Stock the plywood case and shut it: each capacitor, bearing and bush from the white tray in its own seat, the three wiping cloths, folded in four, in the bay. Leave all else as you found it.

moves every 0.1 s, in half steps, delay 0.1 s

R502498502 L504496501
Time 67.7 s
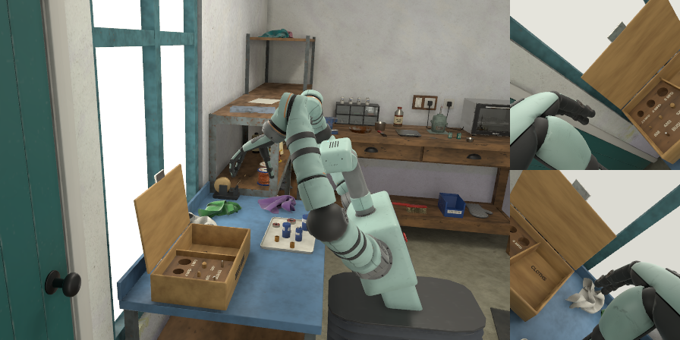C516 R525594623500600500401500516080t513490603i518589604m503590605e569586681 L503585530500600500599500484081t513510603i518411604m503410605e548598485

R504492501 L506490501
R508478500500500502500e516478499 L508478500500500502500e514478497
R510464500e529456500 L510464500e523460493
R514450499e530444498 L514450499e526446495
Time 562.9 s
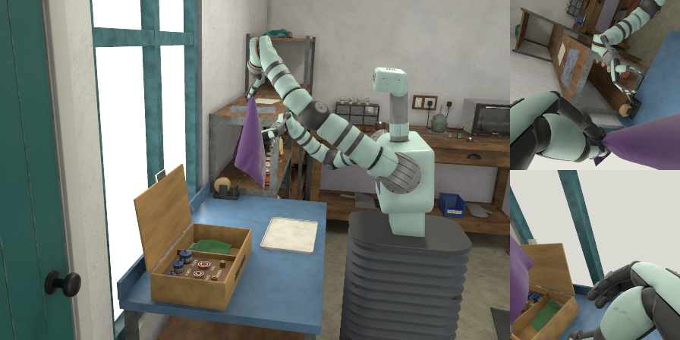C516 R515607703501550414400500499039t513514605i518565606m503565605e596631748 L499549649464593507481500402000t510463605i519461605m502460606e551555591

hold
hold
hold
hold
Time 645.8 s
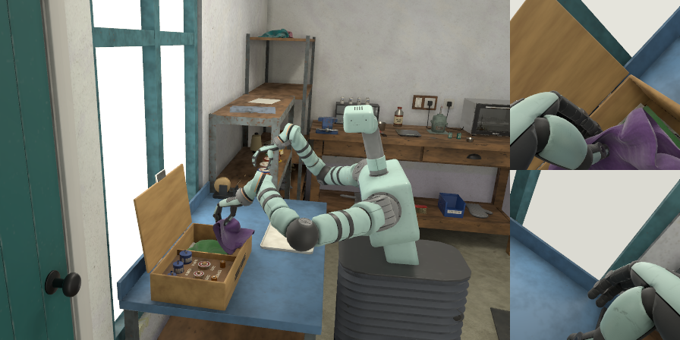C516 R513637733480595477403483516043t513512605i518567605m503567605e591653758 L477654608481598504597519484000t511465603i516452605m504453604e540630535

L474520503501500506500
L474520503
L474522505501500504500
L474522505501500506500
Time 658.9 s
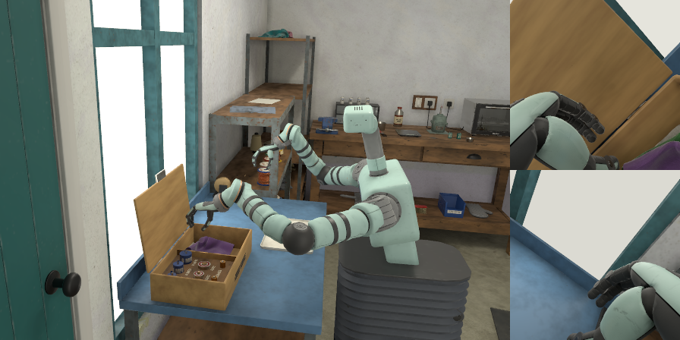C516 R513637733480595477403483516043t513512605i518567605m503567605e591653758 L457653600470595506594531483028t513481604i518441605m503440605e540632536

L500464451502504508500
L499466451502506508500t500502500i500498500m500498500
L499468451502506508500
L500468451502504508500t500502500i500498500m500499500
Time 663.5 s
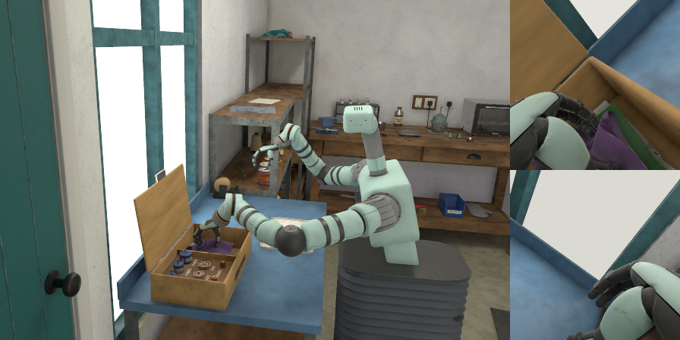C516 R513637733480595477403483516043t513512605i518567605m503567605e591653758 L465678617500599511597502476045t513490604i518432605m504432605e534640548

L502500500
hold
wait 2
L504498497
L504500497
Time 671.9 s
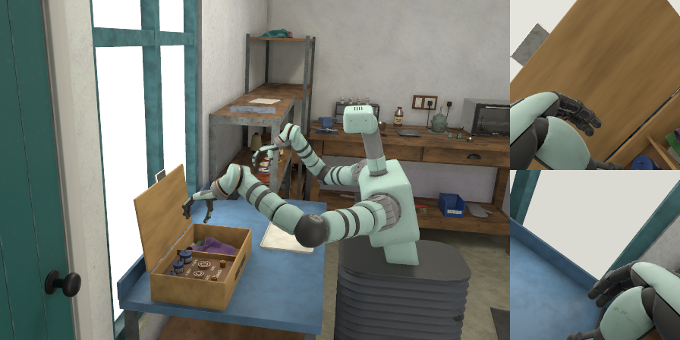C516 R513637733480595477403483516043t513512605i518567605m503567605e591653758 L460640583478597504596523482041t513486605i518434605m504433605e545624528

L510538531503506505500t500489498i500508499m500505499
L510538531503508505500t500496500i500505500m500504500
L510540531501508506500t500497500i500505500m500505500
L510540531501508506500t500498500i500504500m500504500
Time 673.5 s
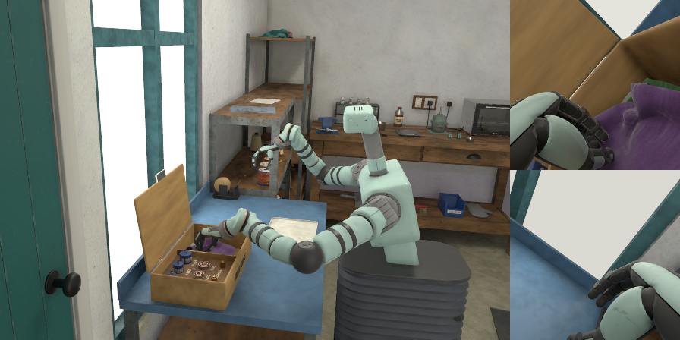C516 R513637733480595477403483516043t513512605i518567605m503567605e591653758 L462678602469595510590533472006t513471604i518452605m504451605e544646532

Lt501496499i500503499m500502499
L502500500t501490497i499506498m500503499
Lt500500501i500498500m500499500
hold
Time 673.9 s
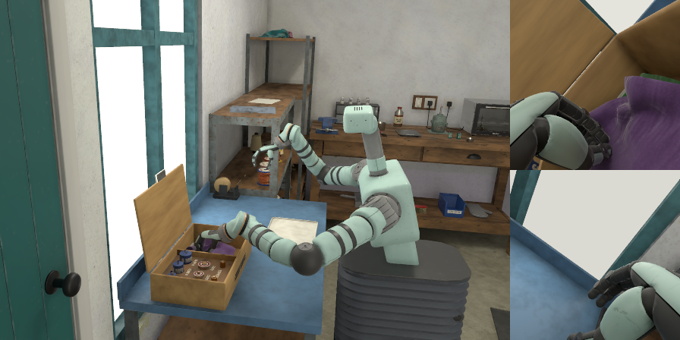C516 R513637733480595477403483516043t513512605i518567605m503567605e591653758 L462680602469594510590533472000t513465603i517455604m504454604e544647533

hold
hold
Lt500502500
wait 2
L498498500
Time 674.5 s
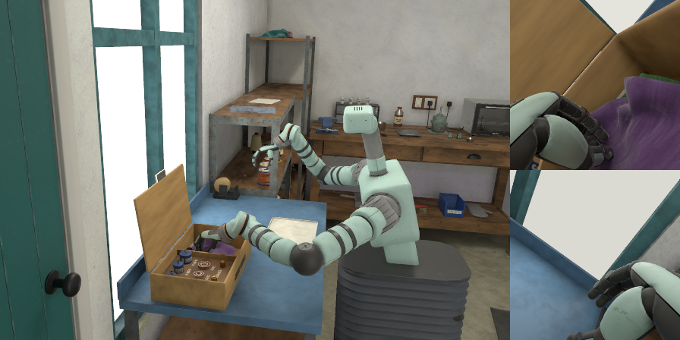C516 R513637733480595477403483516043t513512605i518567605m503567605e591653758 L462680602469594510590533472006t513469604i518451605m504451605e544647533

L494498501
L493498504t500501500
L493498504t500501500
L492498502
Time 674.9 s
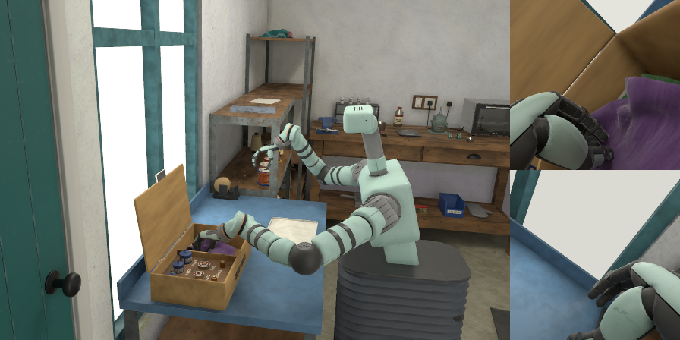C516 R513637733480595477403483516043t513512605i518567605m503567605e591653758 L460680603469595510590533472007t513470604i518451605m504451605e543647534

L493498504t500499500
L493498504t501494498i500502499m500501499
L494498501t501489497i500505498m500503499
L496496501t501489496i499506498
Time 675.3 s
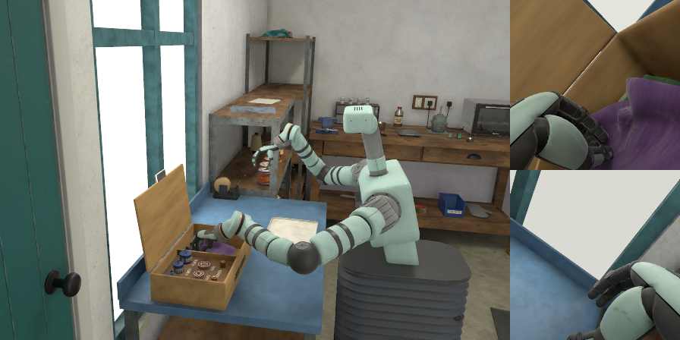C516 R513637733480595477403483516043t513512605i518567605m503567605e591653758 L458680604469595510590533472001t513466603i518453604m504452604e542647536

Lt501491496i499505498m500503499
Lt501494498
Lt500508503i500497502m500497502
Lm500497502
hold
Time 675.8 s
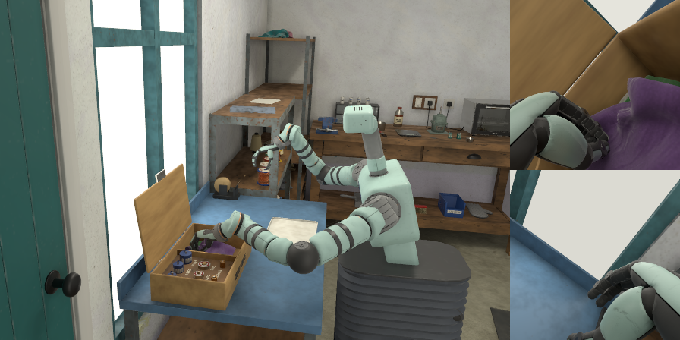C516 R513637733480595477403483516043t513512605i518567605m503567605e591653758 L458680604469594510590533472002t513467604i517452605m504453605e542647536

hold
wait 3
L500498500t499501500
L496498501
L494496501
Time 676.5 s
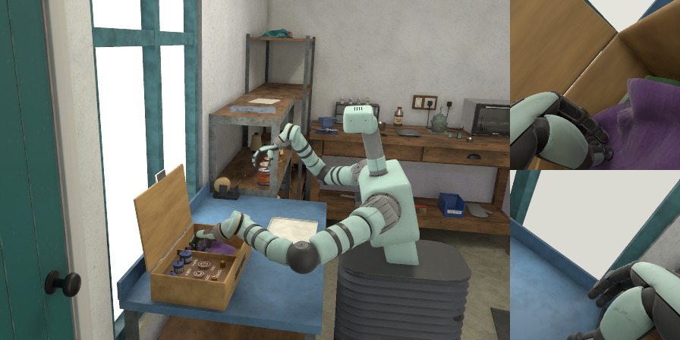C516 R513637733480595477403483516043t513512605i518567605m503567605e591653758 L457680604469595510590533472005t513469605i517451606m504452605e541647537

L492496502t500501500
L492496502t500501500
L492496502
L493498504
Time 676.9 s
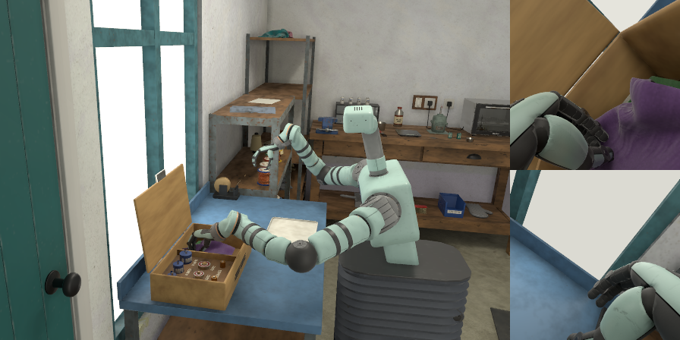C516 R513637733480595477403483516043t513512605i518567605m503567605e591653758 L455680604469595510590533472007t512471605i517451606m504452605e540647538

L492498502
L494496499
L496496501
Lt500499500
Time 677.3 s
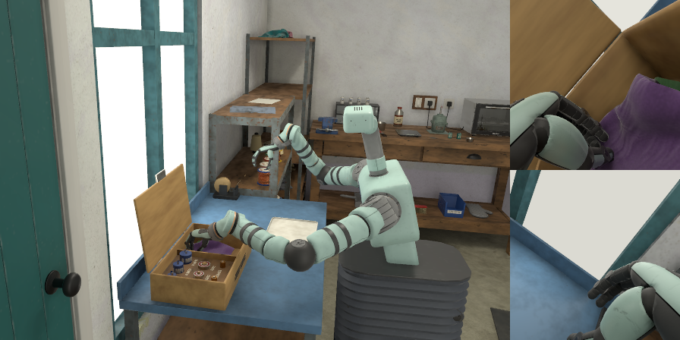C516 R513637733480595477403483516043t513512605i518567605m503567605e591653758 L453680605469595510590533472007t512471605i517451606m504452605e540647539

hold
hold
Lm499499500
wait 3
Lm500499500
L504490497t501499500
L504474497
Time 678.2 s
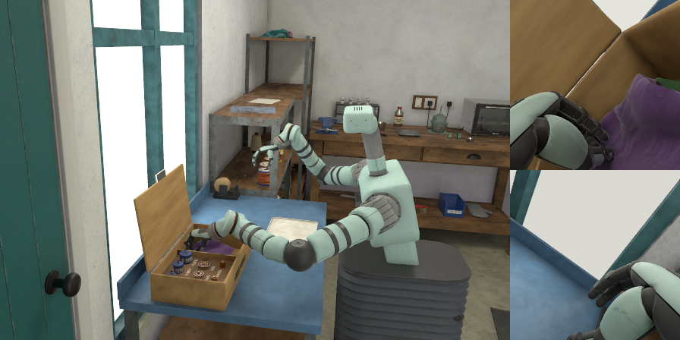C516 R513637733480595477403483516043t513512605i518567605m503567605e591653758 L453680605469595510590533472006t512470605i517451606m503452605e540647539

L505456495t500500499
L511440492t500501500
L514432487t500502500i500499500m501499500
L513430481
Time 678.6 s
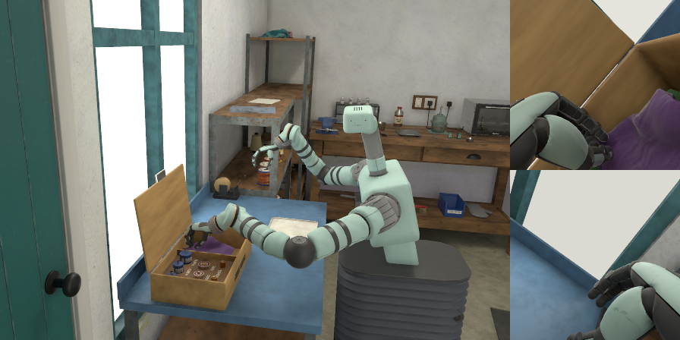C516 R513637733480595477403483516043t513512605i518567605m503567605e591653758 L455670604469594510590533472006t513470604i517451606m503451605e540641537

L510434478500498500500t500504500i500496499m500496500
L505434473500496500500
L501438465500494500500t500504500i500496500m500496500
L500438459500494500500t500504500i500496500m500496500
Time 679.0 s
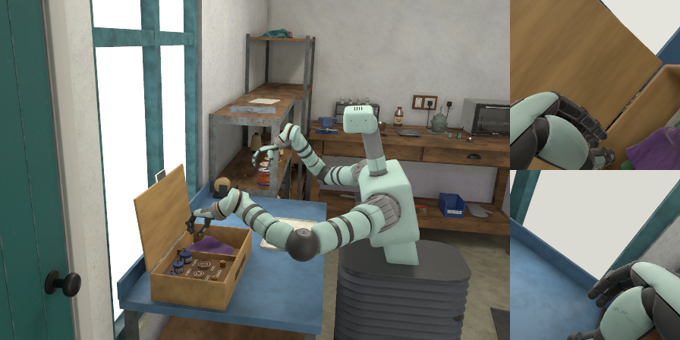C516 R513637733480595477403483516043t513512605i518567605m503567605e591653758 L456656598468594509591533474013t513473604i517448605m503447605e541634533

L500440457500494500500t500505500i500495500m500496500
L498440458500492502500t500505500i500495500m500495500e508466488
L498440458500492502500t500504500
L500440459500492500500t500506500i500495500m500495500
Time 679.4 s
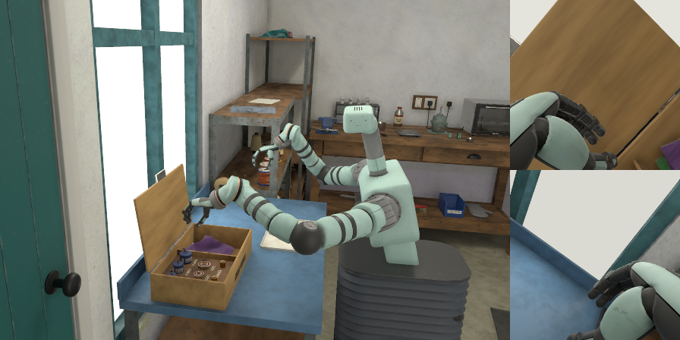C516 R513637733480595477403483516043t513512605i518567605m503567605e591653758 L455643589467594508592534479023t513478604i517443605m503443605e544627530

L500442461500492500500t500504500
L499448464500494502500t500506500i500494500m500495500
L498458472500496502500t500504500i500496500
L500468480500496500500t500504500i500496500m500496500
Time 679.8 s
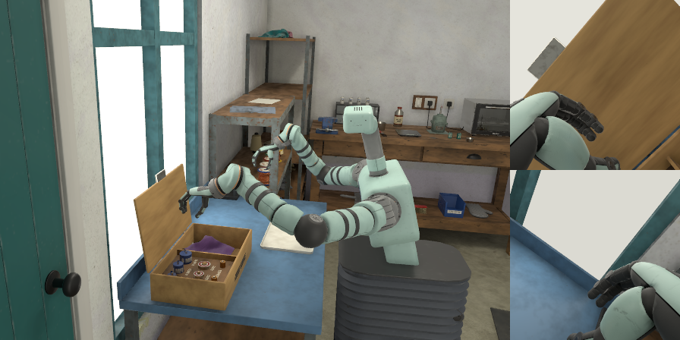C516 R513637733480595477403483516043t513512605i518567605m503567605e591653758 L455632581466594506592534483034t513484604i517437605m503437605e545622528

L501478485
hold
hold
hold
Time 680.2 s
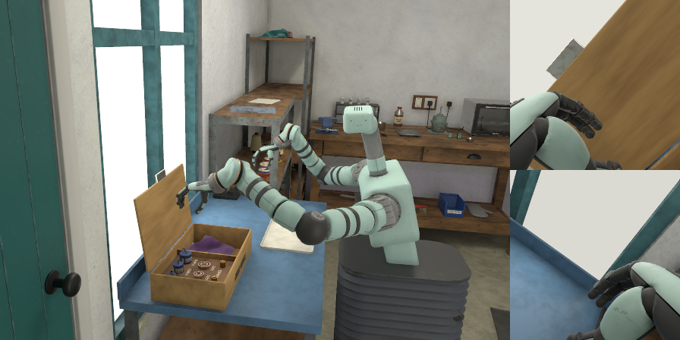C516 R513637733480595477403483516043t513512605i518567605m503567605e591653758 L454629578467594506593534485040t512487604i517434605m503434605e546621528

L498480502501500504500
L493460507501500506500
L490442510500500508500
L488432511500500510500
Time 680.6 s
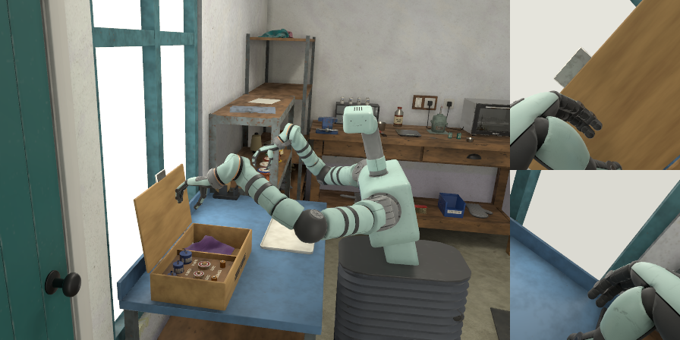C516 R513637733480595477403483516043t513512605i518567605m503567605e591653758 L453621580463593506591537485040t512487604i517434605m503434605e544619531

L486426513502500512500
L484426513502500512500
L476430515502500510500
L469436516
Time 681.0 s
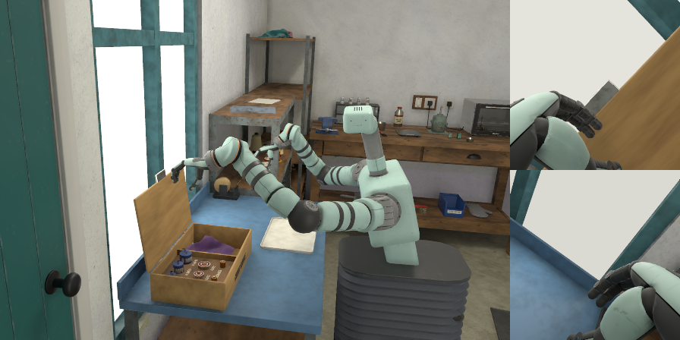C516 R513637733480595477403483516043t513512605i518567605m503567605e591653758 L448606583456590507588544485040t512487604i517434605m503434605e539614538

L461446518501500504500
L455458519
L453478518
L456494513
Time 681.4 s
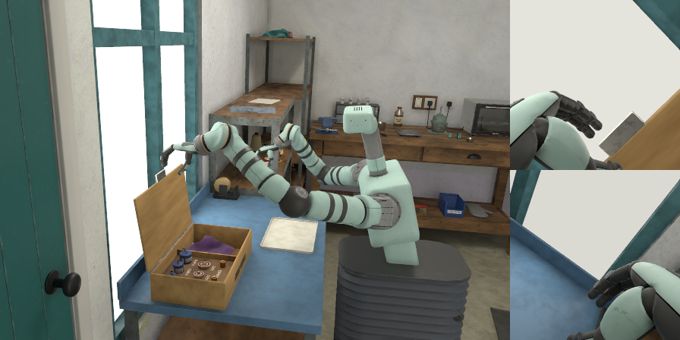C516 R513637733480595477403483516043t513512605i518567605m503567605e591653758 L438598587456589508588545485040t512487604i517434605m503434605e534609552

L465502509
L476504505
L490502502
hold
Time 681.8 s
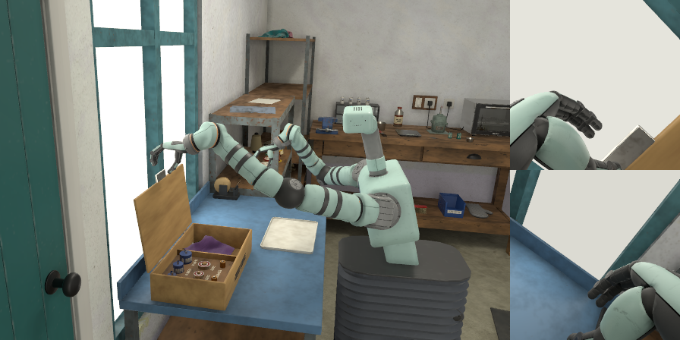C516 R513637733480595477403483516043t513512605i518567605m503567605e591653758 L431599589455589508588545485040t512487604i517434605m503434605e532607559

hold
L504498497
hold
Lt500499500
L502502500i500501500m500501500
L502506498t500497500i500502500m500503500
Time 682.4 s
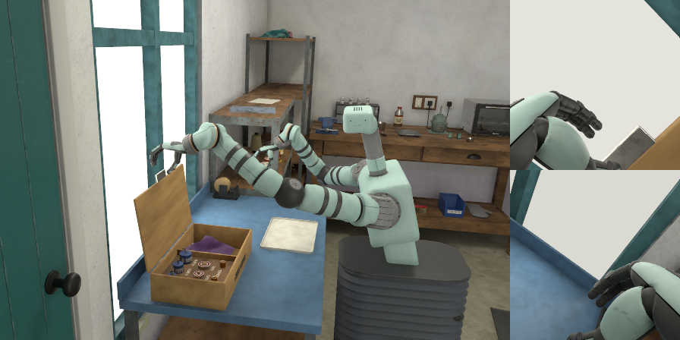C516 R513637733480595477403483516043t513512605i518567605m503567605e591653758 L431599589455589508588546485040t512486604i517434605m503434605e532607559

L502508498t500496500m500501500
L502510498t501489498i500506499m500503499
L500512500t500497500i500504500m500504500
L500512500t500496500m500502500
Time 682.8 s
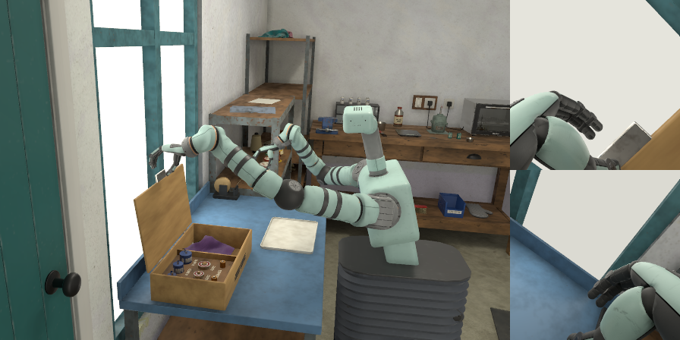C516 R513637733480595477403483516043t513512605i518567605m503567605e591653758 L431601588455589508588546485030t513480604i517438605m503437605e531609559

L500512498t501491498i500506499m500505499
L500512498t500498500i500503500m500503500
L502510500t500498501i500503501m500504501
L502508500i500502501m500503501
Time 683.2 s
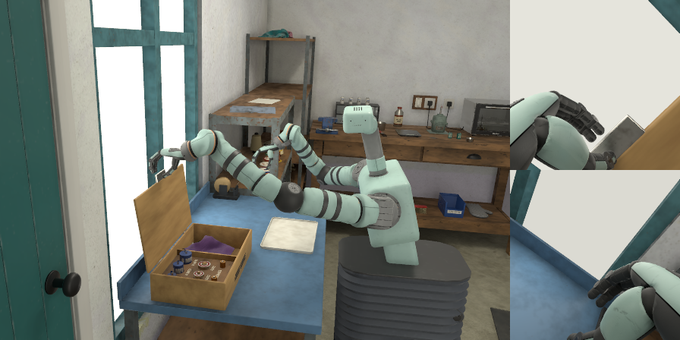C516 R513637733480595477403483516043t513512605i518567605m503567605e591653758 L430605589455589508588546485020t513475603i517443604m503441605e531611558

L502506498t499499501i500503501m500504501
L502504500t500497500i500505500m500505500
Lt500493498i500505499m500503499
Lt501488496i500508497m500504498
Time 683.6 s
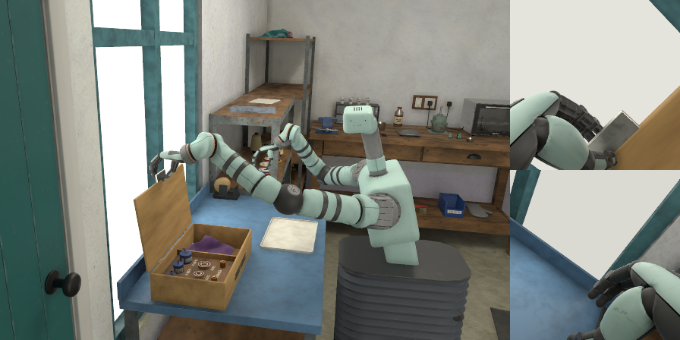C516 R513637733480595477403483516043t513512605i518567605m503567605e591653758 L429606589455589508588546485016t513475605i517446606m503446606e531611558

Lt501493498i500503499m500501499
Li500502500m500501500
hold
L508498498
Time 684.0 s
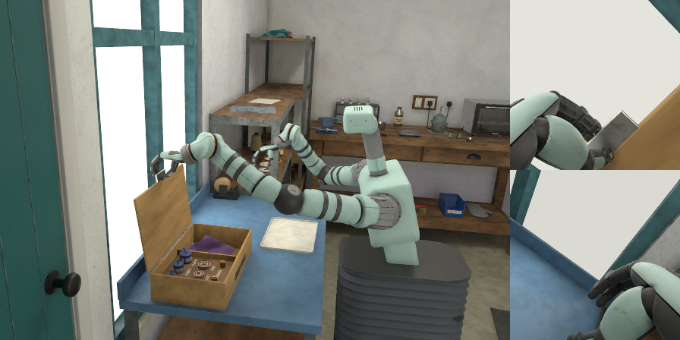C516 R513637733480595477403483516043t513512605i518567605m503567605e591653758 L429606589455589508588546485009t513471603i517451604m503448604e531611558

L512498498500502502500m500501500
L513496495t500496499i500502499
L515494495500500502500i500504498m500502499
L518494497501500504500t500495499i500505498
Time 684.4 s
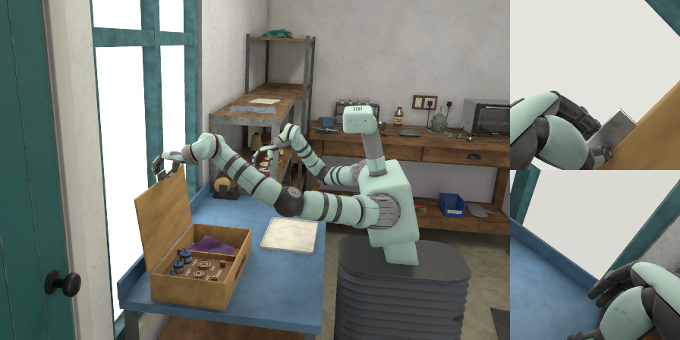C516 R512637733480595477403483516043t513512605i518567605m503567605e591653758 L431606588454589508587546484007t513469603i517450605m503449605e532613554

L516494497503500504500t500497500i500503499m500501500
L514496497
L516496497500500502500t500498500i500501500
L516496497501500504500t500500499i500501500e505500485
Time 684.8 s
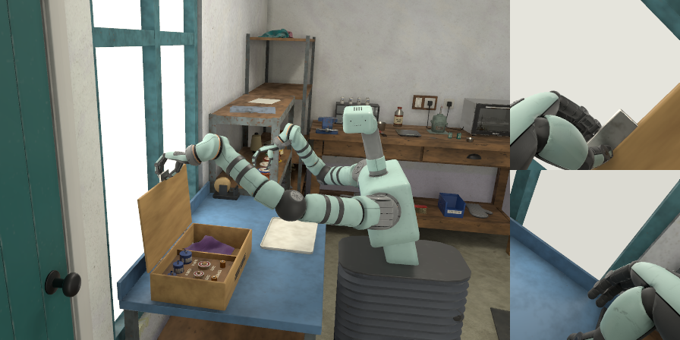C516 R513637733480595477403483516043t513512605i518567605m503567605e591653758 L434606588453588509586548485006t513468604i517451604m503449605e533614550

L515496495t500501500i500501500m500499500
L515496495502500502500t500502500i500501500
L514496497503500504500t500502501
L514496497i500499500
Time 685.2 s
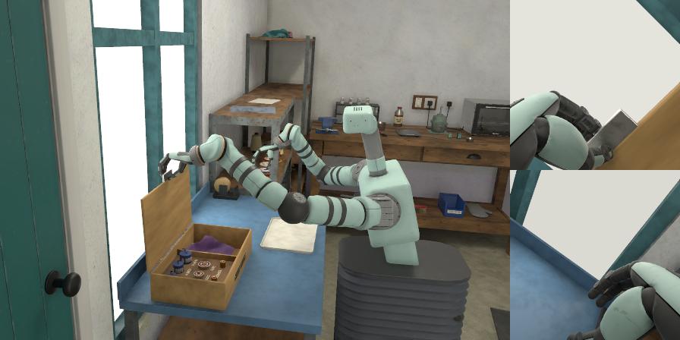C516 R513637733480595477403483516043t513512605i518567605m503567605e591653758 L436606587451586510585550486008t513470603i518450605m503449605e535615546

L516498497500500502500
L516498497500500502500t500502500i500498500
L514496497501502504500t500502500
L514496497
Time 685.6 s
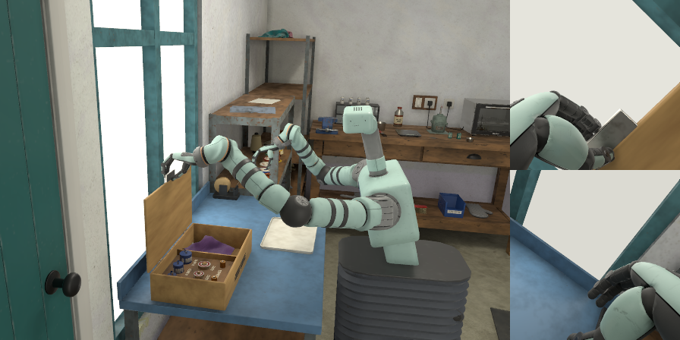C516 R513637733480595477403483516043t513512605i518567605m503567605e591653758 L439606587449585510584552486011t513472604i518449605m503448605e536616543

hold
hold
L502498500
L506496499
